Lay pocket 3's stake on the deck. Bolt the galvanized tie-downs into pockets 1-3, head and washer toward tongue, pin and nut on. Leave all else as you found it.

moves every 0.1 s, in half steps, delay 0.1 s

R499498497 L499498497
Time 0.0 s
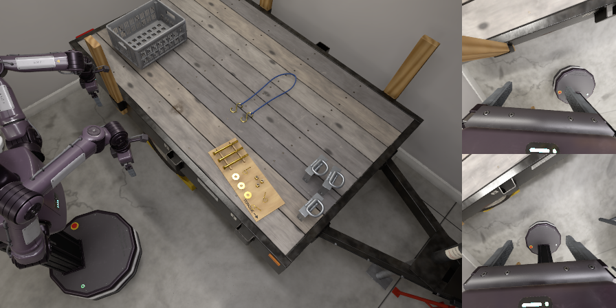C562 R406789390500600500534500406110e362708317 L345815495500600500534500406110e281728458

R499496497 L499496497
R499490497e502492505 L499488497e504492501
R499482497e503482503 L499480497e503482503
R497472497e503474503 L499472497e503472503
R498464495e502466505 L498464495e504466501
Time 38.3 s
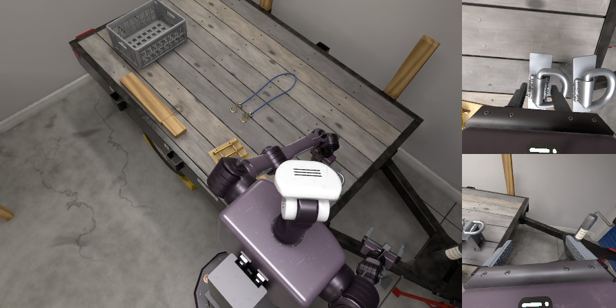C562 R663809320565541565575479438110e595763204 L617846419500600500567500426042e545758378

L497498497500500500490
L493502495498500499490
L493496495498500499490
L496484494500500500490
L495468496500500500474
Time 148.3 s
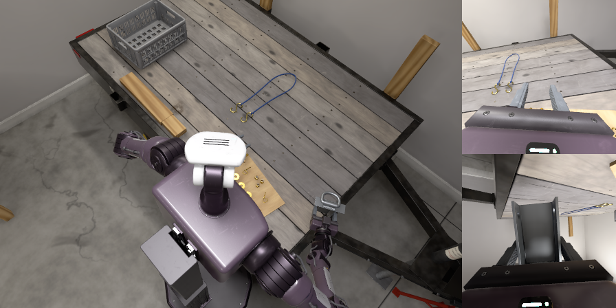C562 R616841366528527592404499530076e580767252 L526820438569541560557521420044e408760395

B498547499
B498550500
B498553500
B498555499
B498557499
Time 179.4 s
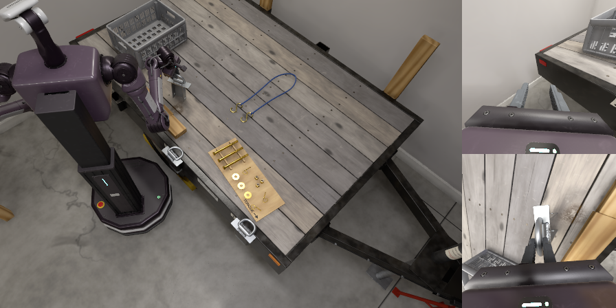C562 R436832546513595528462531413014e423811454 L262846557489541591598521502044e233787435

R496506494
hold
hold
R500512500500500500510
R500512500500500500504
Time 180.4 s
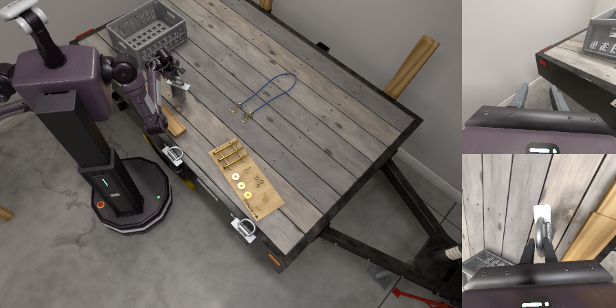C562 R435834545513595528462531413018e422811452 L262846557489541591598521502044e233787435

hold
hold
hold
hold
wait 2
R503500499
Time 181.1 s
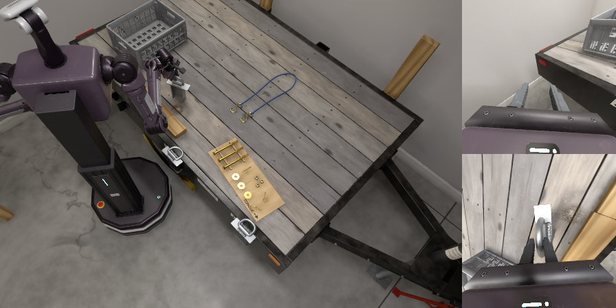C562 R436834545513595528462531413018e422811452 L262846557489541591598521502044e233787435

hold
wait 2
R499504491499500502500
R497506484499502502500
R494508481497502501500
R492510480497500503500
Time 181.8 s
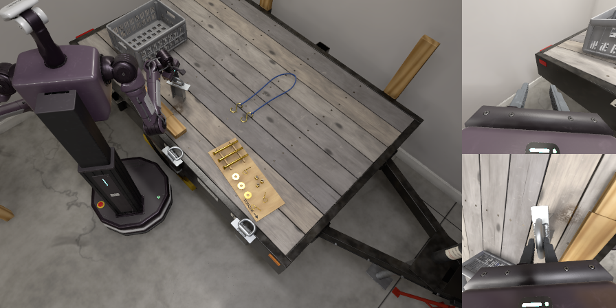C562 R435835543512595527461530413018e421811451 L262846557489541591598521502044e233787435

R492514480495500502500
R494514481495500502500
R494514481495500502500
R494514481495500502500
R493516483495500502500
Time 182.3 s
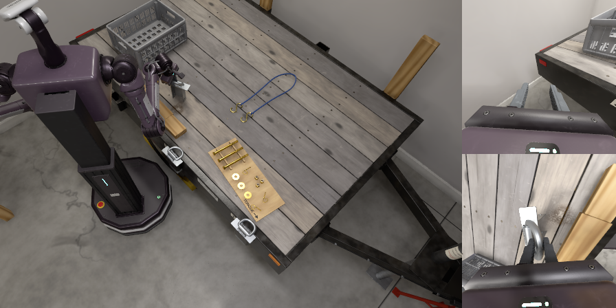C562 R433839538510597523460525412018e419810447 L262846557489541591598521502044e233787435

R495518485495500502500
R495518485495500502500
R496520488495500502500
R497522490495500502500
R499520491495500502500
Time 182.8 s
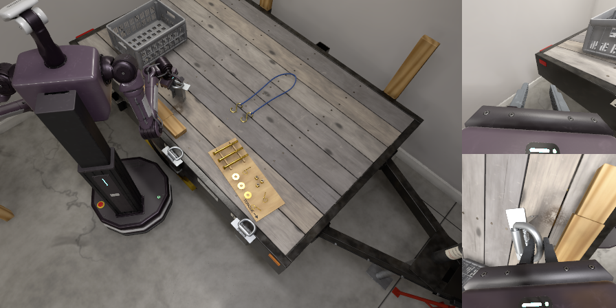C562 R431844534508598518460519411018e417810445 L262846557489541591598521502044e233787435

R500520494
R499520496
R501518498
R500514500
R501500498
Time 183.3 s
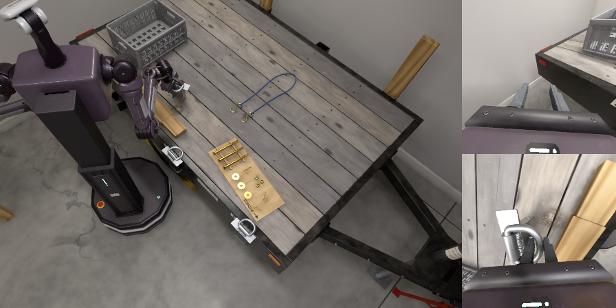C562 R431850534507598516460518410018e411811445 L262846557489541591598521502044e233787435

R501484496
R500476494
R498472493
R498474493
R499480496
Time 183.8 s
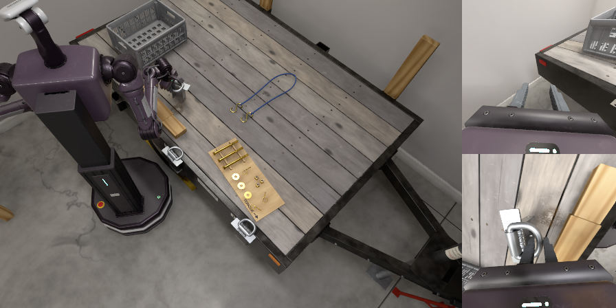C562 R430845533507598516459518410018e416810444 L262846557489541591598521502044e233787435

R499490496
R501496498
hold
hold
hold
R501492498e501492503 L501490498e500492500
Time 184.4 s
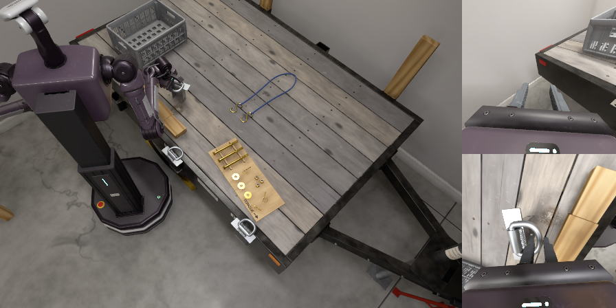C562 R430843532507598516459518410018e419809443 L262846557489541591598521502044e233787435

R501478498e501480503 L501478498e500480500
R501466498e501468503 L501466498e500468500
R501456498e506460502 L501454498e497458501
R501450498e510456501 L501448498e496454501
R501454496e504458501 L501454498e500458500
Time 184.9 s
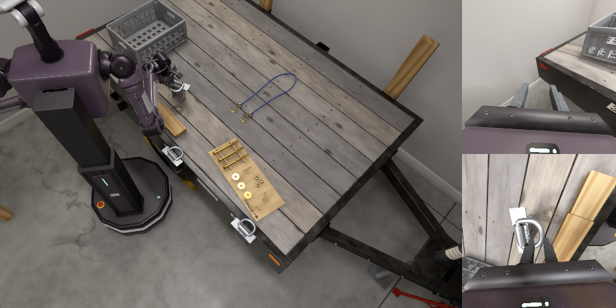C562 R430834532507598516460518410018e420802443 L262837557489541591598521502044e232780435

R501458498e501460503 L503458499e500460500
R501460498e499460502 L503458499e500460500
R501462498e497460501 L501460498e500460500
R501460498e499460502 L501458498e500460500
R501458498e501462503 L501458498e500460500
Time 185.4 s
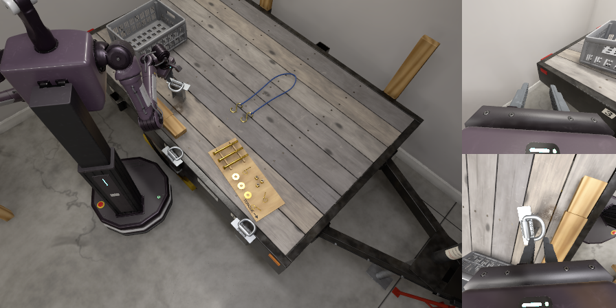C562 R430822532507598516459518410018e420790443 L262826557489541591598521502044e232768435

R503460499e499462502 L501460498e500462500
R503462499e499462502 L501462496e502462501
R501466498e495462502 L501464498e502464501
R501474498e487464502 L501474498e506470502
R501488498e489480500 L503486499
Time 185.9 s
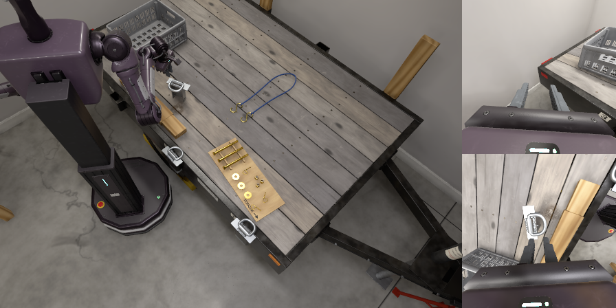C562 R430812532507598516459518410018e420779443 L262815557489541591598521502044e232757434

Re497496501
R501498498 L501498498
hold
hold
R505506504498500499538
